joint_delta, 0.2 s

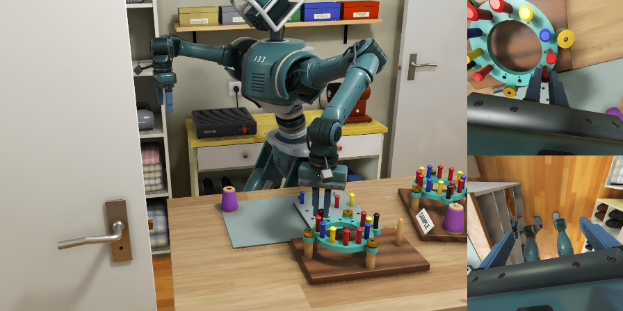R joints 102 27 -87 98 -78 97 -107, 437 -74 240, 0 0 -100, 0 -100 0, 110. L joints 17 113 -53 82 -60 62 18, 256 668 118, 0 0 -100, 75 -67 0, 14. Torso joints 413. Base. Camera 859 1546 673, -36 -86 -36, -92 40 -3

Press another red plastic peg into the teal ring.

R500496500496500501500500 L495487496494495492499486 B500500500
